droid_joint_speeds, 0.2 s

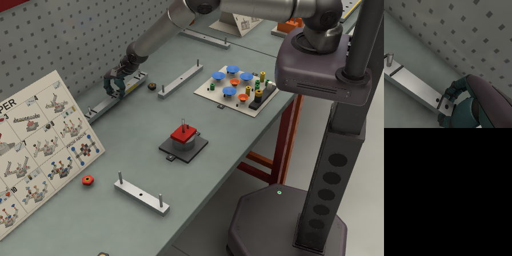R joints -28 79 -28 65 36 8 6, 727 112 31, 0 -1 -100, 98 -19 0, 25, tips 16 27 124, 23 66 125, 6 66 125, -10 43 56, -22 42 51. Torso joints 864. Base. Camera 35 1149 909, 27 -71 -65, -94 -35 0

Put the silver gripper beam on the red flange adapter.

[0.85, -0.62, 1.39, 0.20, -0.74, -0.08, -1.43, 0.90, 0.000, 0.000, 0.000, 0.000, 0.000, 0.000, 0.000, 0.000, 0.000, 0.000, 0.000, 0.000, 0.000, 0.000, 0.000, 0.000, 0.000, 0.000, 0.00]
